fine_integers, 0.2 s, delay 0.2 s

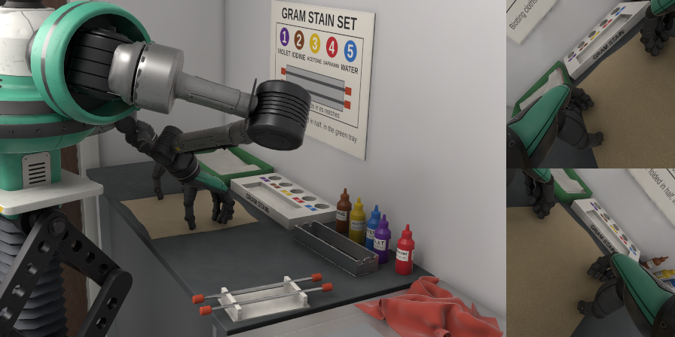R 344 -105 865, 0 0 -100, 100 -6 0, 53, tips 15 13 124, 21 80 125, 4 81 125, -13 81 122, -28 83 110. L 409 76 865, 1 -1 -100, -90 43 -1, 52, tips 15 -13 124, 21 -80 125, 4 -81 125, -13 -81 122, -28 -82 109. Base. Camera -574 -1107 1422, 70 65 -31, 69 -73 1
34439,-10461,86502,22878,21454,-18,5316,1470,1254,12430,2117,8050,12524,390,8091,12531,-1272,8082,12162,-2755,8272,10957,40900,7645,86501,-16785,26520,-224,5246,1459,-1295,12415,2133,-8023,12539,392,-8059,12535,-1261,-8075,12181,-2755,-8241,10942,0,0,0

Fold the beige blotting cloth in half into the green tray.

34447,-10484,86294,22847,21453,3,2239,1596,3399,12133,2117,6858,12416,387,7225,12428,-1272,7215,12164,-2761,7398,10954,40905,7645,86285,-16800,26532,-218,2631,1616,-3280,12148,2083,-6947,12386,392,-7377,12390,-1261,-7422,12183,-2759,-7514,10939,8,12,2
